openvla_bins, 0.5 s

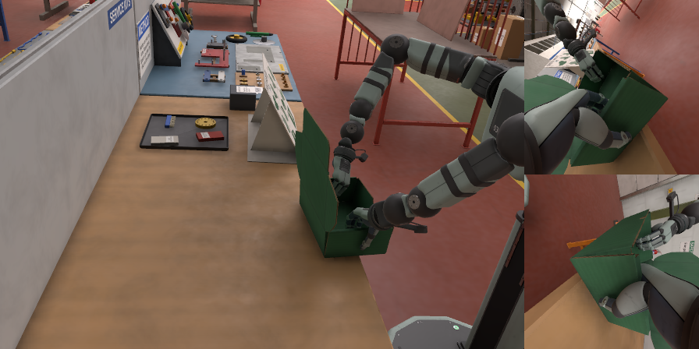R 199 63 1377, -50 76 42, 9 53 -84, 3, tips 12 28 104, 18 43 105, 2 45 104, -10 46 102. L 246 161 1172, -25 80 54, 18 59 -79, 43, tips 13 -12 105, 18 -68 105, 3 -68 105, -10 -64 102. Base. Camera 747, 7 -87 -49

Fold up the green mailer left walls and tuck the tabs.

128 128 128 128 128 128 0 128 128 128 128 128 128 128 128 128 128 128 128 129 134 127 120 123 129 89 128 123 128 128 133 127 128 133 128 128 131 128 128 128 128
